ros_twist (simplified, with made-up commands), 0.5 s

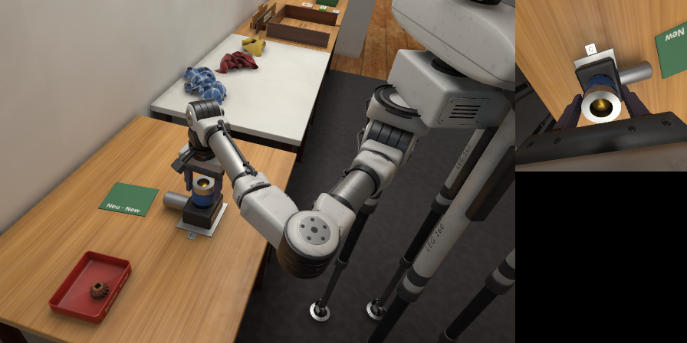R 658 -56 98, 1 -1 -100, 89 -45 1, 67. Base. Camera 661 617 718, -16 -76 -63, -99 12 10

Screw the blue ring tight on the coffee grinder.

twist: {linear: {x: 0.000, y: 0.000, z: 0.000}, angular: {x: 0.00, y: 0.02, z: 1.12}}
gripper: {position: 0.027}
cmd_vel: {linear: {x: 0.000, y: 0.000}, angular: {z: 0.000}}
